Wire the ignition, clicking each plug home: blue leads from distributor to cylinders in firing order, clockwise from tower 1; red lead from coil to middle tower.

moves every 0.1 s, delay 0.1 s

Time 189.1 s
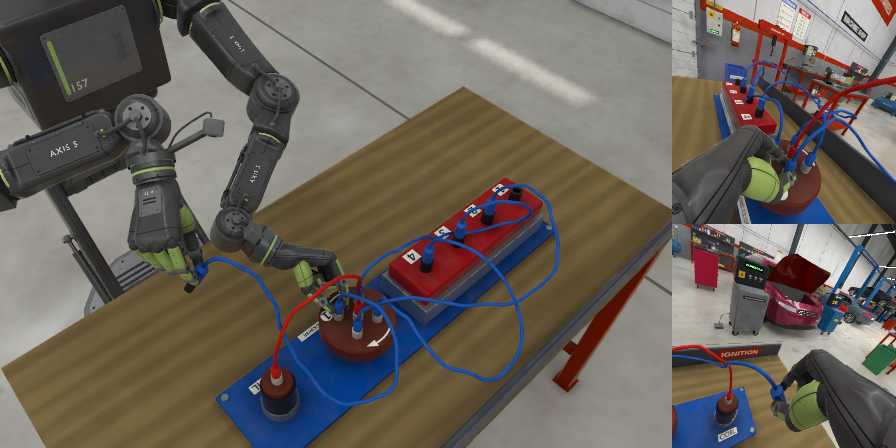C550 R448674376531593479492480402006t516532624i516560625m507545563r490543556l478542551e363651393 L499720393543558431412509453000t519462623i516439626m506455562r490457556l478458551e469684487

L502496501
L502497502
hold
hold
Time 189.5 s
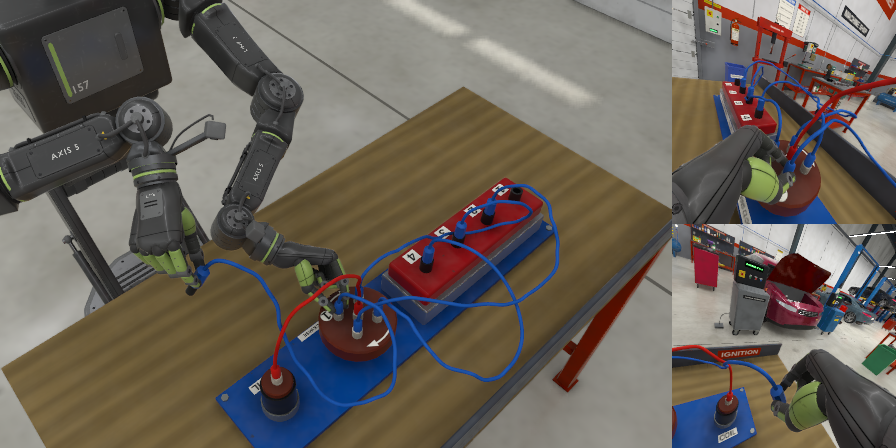C550 R448674376531593479492480402006t516532624i516560625m507545563r490543556l478542551e363651392 L500719393542560432412508453000t517462623i515439626m506455562r490457556l478458551e470684488

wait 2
L502499502t503474488i506531486
L502500502t501495499i501506499
L501497502500500500500t500501500i500498500
R500498501 L501492502501501500500t500502499i500495500
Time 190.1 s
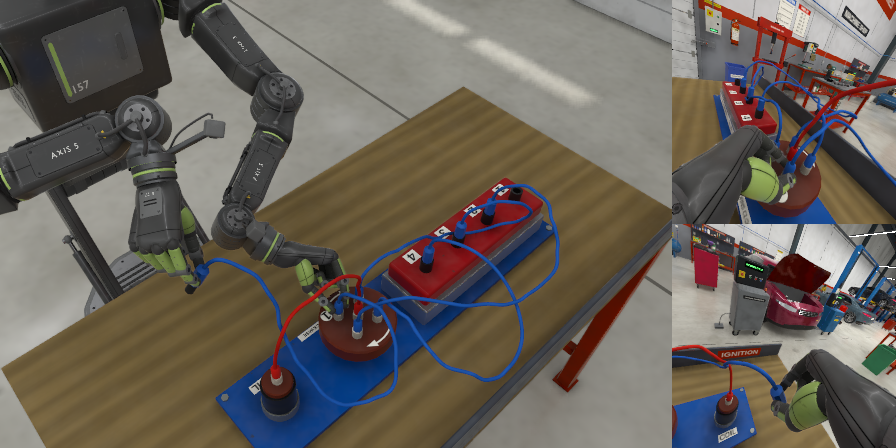C550 R448674376531593479492480402006t516532624i516560625m507545563r490543556l478542551e363651392 L500719393542559431412508453003t517464624i515439626m506455562r490457556l478458551e470684488

R501498501500500499500 L500485504504503499500t500507499i500492499m500500502r500501501l500501501
R503498502 L498479507506505499500t500510499i500492499r500500503l500500503e512486505
R504500503500500499500 L495475511510509499500t499510500i499496499m500502507r500501504l501501503
R505502503500501499500 L494472515513511498500t499505501m500500506l501502504
